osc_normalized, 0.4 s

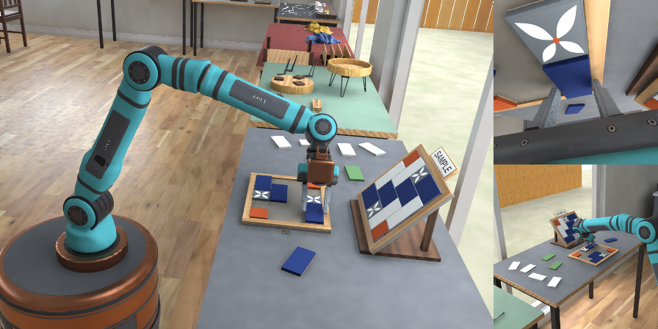R 832 -297 35, -2 -60 -80, 100 -3 0, 48. Camera 684 -1448 710, -4 90 -44, 100 7 6

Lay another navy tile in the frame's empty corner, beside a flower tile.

[0.000, -0.003, -0.017, 0.000, 0.000, 0.000, -0.15]
